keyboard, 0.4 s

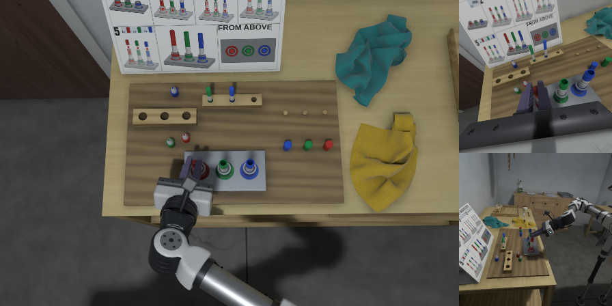R -96 854 175, 12 56 82, 99 0 -15, 10. Base. Camera 1001, -2 97 23, 100 2 0

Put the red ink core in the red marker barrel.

> f5 x10
